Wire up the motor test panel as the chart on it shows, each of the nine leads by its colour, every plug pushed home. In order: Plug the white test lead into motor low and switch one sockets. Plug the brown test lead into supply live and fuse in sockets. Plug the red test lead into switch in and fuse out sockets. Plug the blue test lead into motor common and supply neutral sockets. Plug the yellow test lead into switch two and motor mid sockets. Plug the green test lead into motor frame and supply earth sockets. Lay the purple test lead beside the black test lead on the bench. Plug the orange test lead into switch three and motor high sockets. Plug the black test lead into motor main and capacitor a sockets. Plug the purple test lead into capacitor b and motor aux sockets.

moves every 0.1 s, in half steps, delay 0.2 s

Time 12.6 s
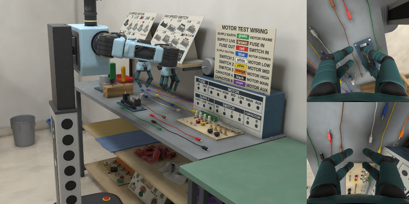C515 R526619752511599506581487558020t519482631i519518631m481518631r481482631e516560672 L488614764500600500401500487020t519518631i519482631m481482631r481518631e447560828

R508514529
hold
hold
R499498498
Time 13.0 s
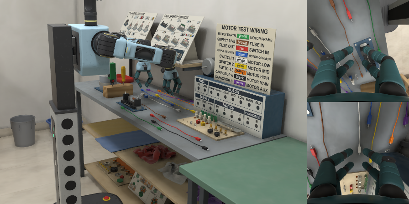C515 R530625765515598509584482552020t519482631i519518631m481518631r481482631e514563684 L488614764500600500401500487020t519518631i519482631m481482631r481518631e447560828

hold
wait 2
R501498497 L499498496
hold
hold
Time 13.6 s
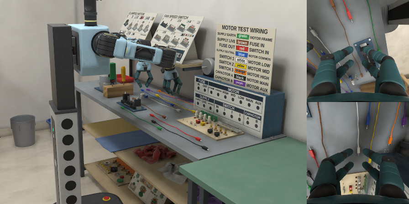C515 R530625765516598510584481551020t519482631i519518631m481518631r481482631e514563684 L488614764500600500401500487020t519518631i519482631m481482631r481518631e447560828

hold
L499500498
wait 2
R500518500
R504538501500502500500
R510566503
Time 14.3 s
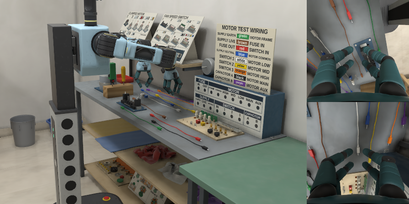C515 R531625765516598510584481551020t519482631i519518631m481518631r481482631e514563684 L488614763500600500401500487020t519518631i519482631m481482631r481518631e447560828

R515582505
R515590507e480532522
R513588506
R510576505
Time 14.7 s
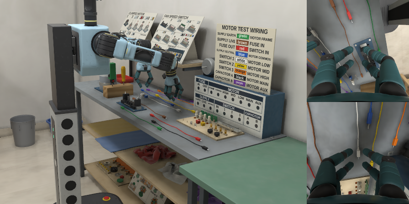C515 R533636766516598509584482551020t519482631i519518631m481518631r481482631e512567686 L488614763500600500401500487020t519518631i519482631m481482631r481518631e447560828

R508562504
R505544502
R504530501
hold
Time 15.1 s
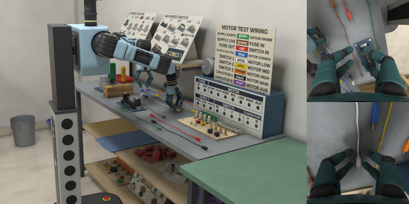C515 R535648767516598509584482551020t519482631i519518631m481518631r481482631e509572690 L488614763500600500401500487020t519518631i519482631m481482631r481518631e447560828

R499506498502500499500
Rt500500501
hold
hold
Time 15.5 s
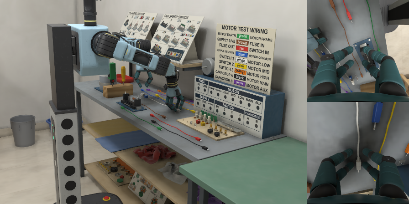C515 R535650767516598510584481551019t519482630i519518631m481518631r481483630e507574691 L488614763500600500401500487020t519518631i519482631m481482631r481518631e447560828

R502506499t500499501
hold
Rr500498501
hold
Rt500505500i500495500m500495500r500504500
R500508500
Rt500505500i500495500m500495500r500504500
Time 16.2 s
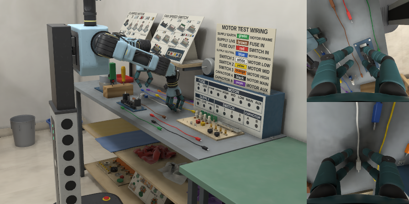C515 R535650767516598510584481551020t518482631i519518631m481518631r481483631e507574691 L488614763500600500401500487020t519518631i519482631m481482631r481518631e447561827

Rt500504500i500495500m500495500r500504501
R501506497t500504501i500495500m500495500r500503501
Rt500504501i500495500m500499500r500498501
Rt500505500i500495500m500500499
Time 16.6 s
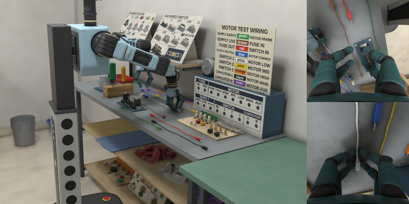C515 R535650767516598510584481551008t518488631i519513631m481514631r481487630e507574691 L488614763500600500401500487020t519518631i519482631m481482631r481518631e447561827

Rt500506500i500495500
Rt500506500i500495500
Rt500506500i500494500
Ri500492499
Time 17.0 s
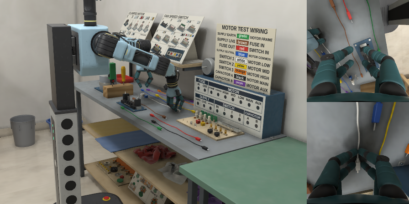C515 R535650768516598510584481551000t518494631i519508632m481514631r481487630e507574691 L488614763500600500401500487020t519518631i519482631m481482631r481518631e447561828

Rt500507497i500489495m500492497r500506498
Rt500517490i500474484m500477489r500521490
Rt500526482i500462471m500465478r500533479
Rt500527480i500459467m500463474r500536475
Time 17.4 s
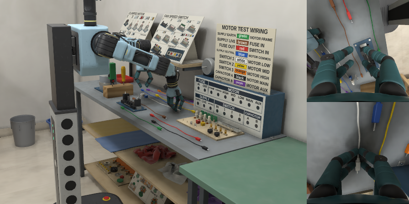C515 R535650767516598510584481551000t518496632i519508633m481513631r481487630e507574691 L488614763500600500401500487020t519518631i519482631m481482631r481518631e447561828

Rt500527481m500464475r500535476
Rt500526482
hold
R499500498
R499494498
R497484497
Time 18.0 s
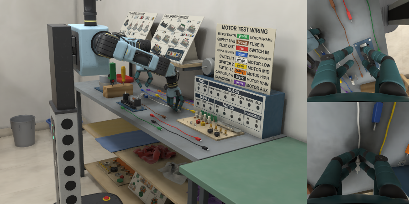C515 R535651767516598510584481551000t518498631i519507633m481511630r481490629e507574691 L488614763500600500401500487020t519518631i519482631m481482631r481518631e447561828

R492472496
R490460497
R487456498
R490460497
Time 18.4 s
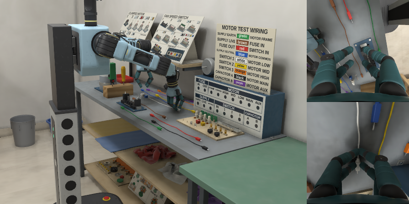C515 R535649767516598510584481551000t518498631i519507633m481511630r481490629e508573690 L488614763500600500401500487020t519518631i519482631m481482631r481518631e447561828

R493474498
hold
hold
hold
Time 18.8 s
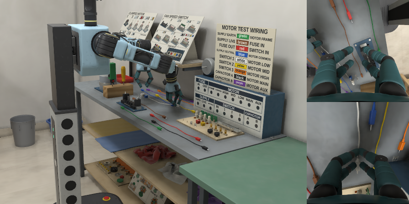C515 R533643767516598510584481551000t518498631i519507633m481511630r481490629e510571688 L488614763500600500401500487020t519518631i519482631m481482631r481518631e447560828

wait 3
R509488488
R520476478498500501500
R533460462499498503500 L499500498
R544450450497498503500 L506500498
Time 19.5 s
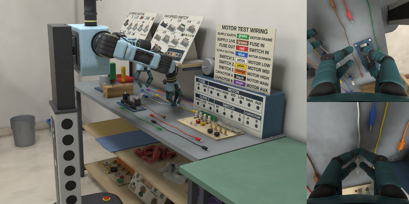C515 R534642767516598510584481551000t518498631i519507633m481511630r481490629e510571688 L488614763500600500401500487020t519518631i519482631m481482631r481518631e447560828

R551442441496498506500e521466458 L528508501
R553442436495498508500e519464459 L556516501500498500500
R557442433493498511500 L595528504
R556446431491496512500 L624536508
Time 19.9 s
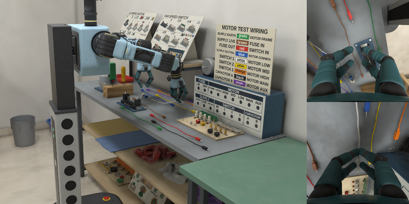C515 R540635760515599509584483552000t518498631i519507633m481511630r481490629e513567682 L489615763500600500401500487020t519518631i519482631m481482631r481518631e447561827

R558450430490496514500 L638538510
R553454430490498514500 L631536510
R540460428490502514500 L600528506501500496500e544502444
R519468423491506512500 L567520503
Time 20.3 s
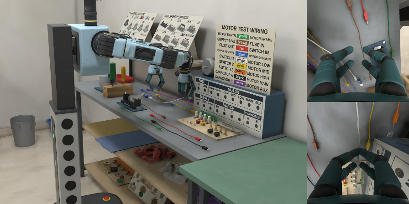C515 R549626749508600505584490554000t518498631i519507633m481511630r481490629e516562676 L507620765498600500401498486020t519518631i519482631m481482631r481518631e455562820

R494478417495510508500 L535510502
R471488413497514503500 L513502502
R455496410498518501500e497496403
R448498410498518501500
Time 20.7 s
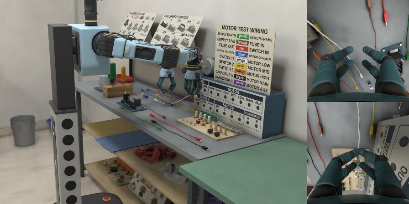C515 R554621737501600501585499552000t518498631i519507633m481511630r481490629e517559669 L521624765499600500401499486020t519518631i519482631m481482631r481518631e461563812

R447500411499520503500
R444500410499520503500
R444500410499520503500
R444500410499520503500
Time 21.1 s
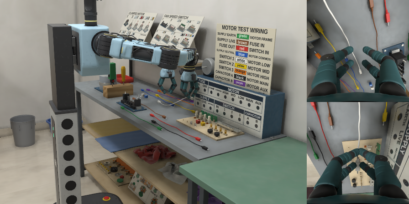C515 R547620722501600500590499544000t518498631i519507633m481511630r481490629e516559652 L522624766500600500401500486020t519518631i519482631m481482631r481518631e461563812

R444500410499520503500
R444500410498520501500
R444500410498518501500
R445500412498518501500
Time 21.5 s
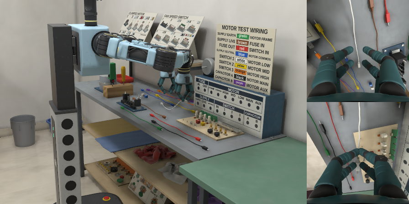C515 R539620707501600500594499533000t518498631i519507633m481511630r481490629e510558636 L522624766500600500401500486020t519518631i519482631m481482631r481518631e461563812

R445500413499518503500
R449500417501520502500
R455500427501518502500
R462500441499514503500
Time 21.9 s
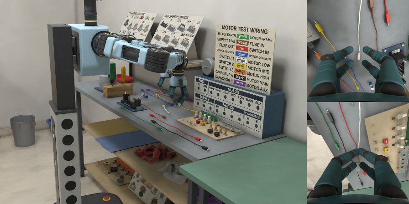C515 R530620692501600500597499523000t518498631i519507633m481511630r481490629e501556622 L522624765500600500401500486020t519518631i519482631m481482631r481518631e461563812

R474500465
R488498483498504501500
R494500496
hold
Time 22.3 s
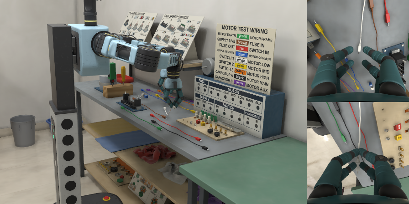C515 R524620682500600500599500515000t518498631i519507633m481511630r481490629e492553613 L522624765500600500401500486020t519518631i519482631m481482631r481518631e461563812

hold
hold
hold
hold
R496498501
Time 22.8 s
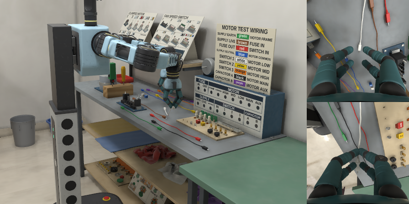C515 R524620681500600500599500514000t518498631i519507633m481511630r481490629e492553612 L522624765500600500401500486020t519518631i519482631m481482631r481518631e461563812

hold
L497498503
R496498501
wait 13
L495518498500504500500
L490540497500508500500
